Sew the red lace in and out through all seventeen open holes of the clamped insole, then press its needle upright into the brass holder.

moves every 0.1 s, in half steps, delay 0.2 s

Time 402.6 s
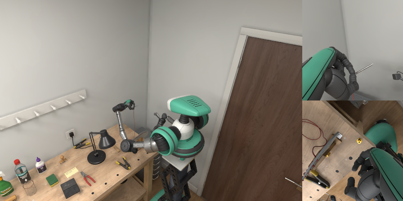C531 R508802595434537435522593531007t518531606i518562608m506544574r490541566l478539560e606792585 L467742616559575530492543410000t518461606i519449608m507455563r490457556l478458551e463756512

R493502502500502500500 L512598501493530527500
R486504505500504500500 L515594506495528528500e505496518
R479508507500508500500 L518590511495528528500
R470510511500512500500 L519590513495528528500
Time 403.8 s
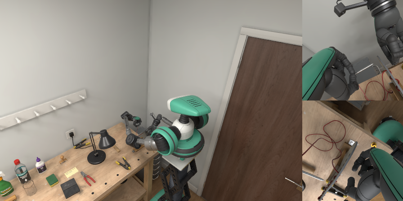C531 R492806602424537446526593527007t518531606i518562608m506544574r490541566l478539560e598792589 L476798621517598499430512429000t518461606i519449608m507455563r490457556l478458551e471756526

R498500501 L504528499
L502518499
R500498500
L501502498
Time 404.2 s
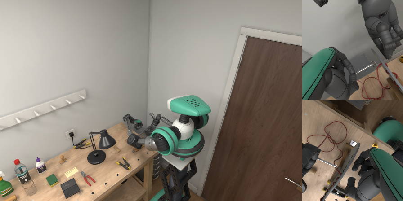C531 R491806603424537447527593527007t518531606i518562608m506544574r490541566l478539560e596791590 L477807621513599499427509432000t518461606i519449608m507455563r490457556l478458551e473758528

hold
hold
hold
hold
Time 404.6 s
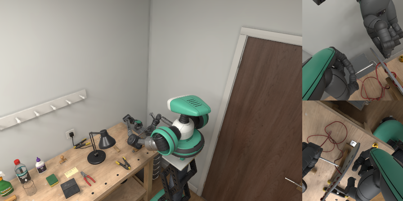C531 R491806603424537447527593527007t518531606i518562608m506544574r490541566l478539560e596791590 L477807621513599499427509432000t518461606i519449608m507455563r490457556l478458551e474759528

L500498500498500499500
L501498498497500497500
R500500500499500502500 L505498495495500497500
L506500493495502495500
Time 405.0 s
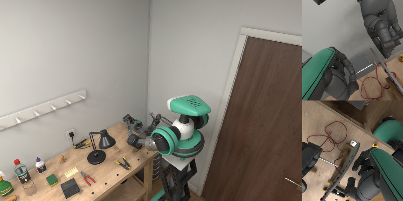C531 R491806603424537447527593527007t518531606i518562608m506544574r490541566l478539560e596791590 L477807621514599498427509432000t518461606i519449608m507455563r490457556l478458551e474758528

L508500492495502495500
R500500500 L511500489
L514500487
L512500485498500499500
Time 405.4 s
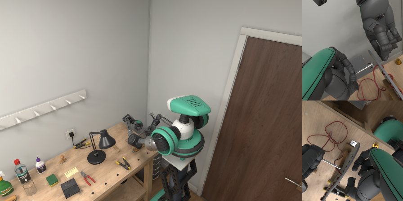C531 R491806603423536447526593526007t518531606i518562608m506544574r490541566l478539560e596791589 L479807619517598494427509432000t518461606i519449608m507455563r490457556l478458551e474759528

L517498484
L520500480
L520500479
L522498479
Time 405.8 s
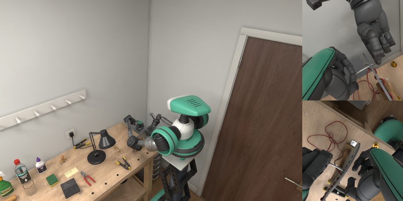C531 R491806603423536447526593526007t518531606i518562608m506544574r490541566l478539560e596791589 L483807616517598494427508432000t518461606i519449608m507455563r490457556l478458551e473762524

L517498482
L514500487
L506500493
L503500497
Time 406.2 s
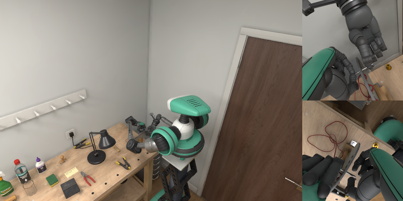C531 R491806603423536447526593526007t518531606i518562608m506544574r490541566l478539560e596791589 L486807612517598494427508432000t518461606i519449608m507455563r490457556l478458551e472764519

hold
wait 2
Rt499505500i500494500
hold
Ri501494500
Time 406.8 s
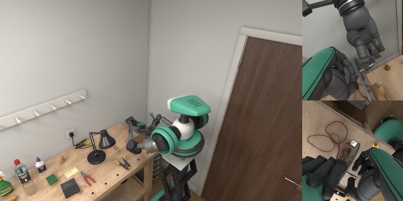C531 R491806603423536447526593526006t518531606i518562608m506544574r490541566l478539560e596791589 L487807611517598494427508432000t518461606i519449608m507455563r490457556l478458551e472765519

Rt500502500i501494499
Ri501494499
Rt500502500
Rt500498500i499500500
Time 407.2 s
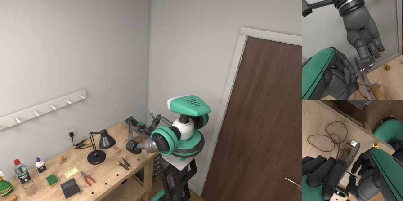C531 R491806603423536447526593526000t517536607i519554608m506544574r490541566l478539560e596791589 L487807611517598494427508432000t518461606i519449608m507455563r490457556l478458551e472765519

Rt501504497i501495497m500500499r500500499l500500499
Rt502511493i503489493m500500497r500500497l501500497
Rt502515490i503486489
Rt502512493i503489492m500500497r500500497l501501497
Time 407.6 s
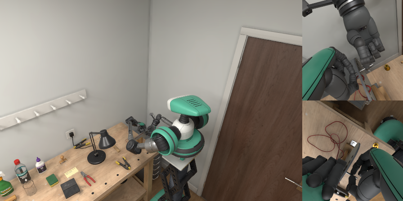C531 R491806603423536447526593526000t518537606i519551607m506544573r490541566l478539559e596791589 L487807611517598494427508432000t518461606i519449608m507455563r490457556l478458551e472765519

Rt502514492i503487491m500500497r500500497l501501497
Ri503486490m500500497r500500497
Rt502515492m500500497r500500497l500500498
hold
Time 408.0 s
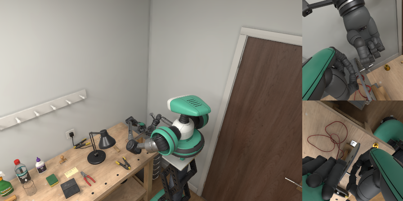C531 R491806603423536447526593526000t518538605i519551607m507544570r490540562l479540556e596791589 L487807611517598494427508432000t518461606i519449608m507455563r490457556l478458551e472765519

Rt502515491i503485489m500500497r500501497l500500498 Lt502485490i503514489m500500501r500500501l501500501
Lt501493496i501504495m500500502r500501504l501502502
Rm500500497l500501498 Lt500503500i499493499m500500506r500502508l500501505
Rm500501498r499501498 Lt500508502i499489500m500501506r500501506l500502505
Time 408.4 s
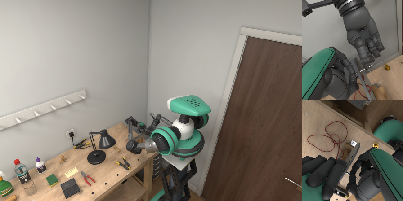C531 R491806603423536447526593526000t518538606i519551608m507544566r490541558l479540553e597791589 L487807611517598494427508432000t518461606i519449608m507455563r490457556l478458551e472765519

Lt500510503i499489501r500501503
Lt500506500i499495500m500500502r500500502l500500502
Rm500501499r500501499l500501499 Lt500501499m500500505l501500502
Lr500500502
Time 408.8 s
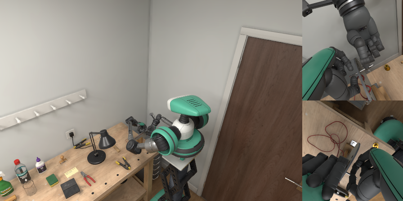C531 R491806603423536447526593526000t518538606i520551608m507545563r490542556l478541551e596791589 L487807611517598494427508432008t518470607i518437608m507456570r490459563l478460557e472765519

Lm500500502
Lm500500501r500501501l500500501
L499496502
R502500499 L497488503
R505500497 L491482502500498500500
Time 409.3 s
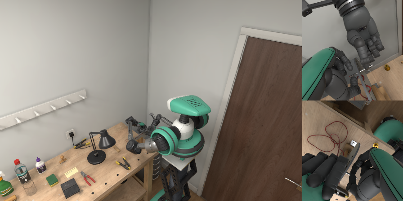C531 R491806603423536447526593526000t518538606i520551608m507546562r490543556l478542550e596791589 L487807611517598494427508432007t518469607i518437607m507456574r490460566l479461559e472765519

R508500492 L484476498498492499500
R514498487502500501500 L476474489496486501500
R522498481504498499500 L468472481492478500500
R526494482508494500500 L462476473491472502500
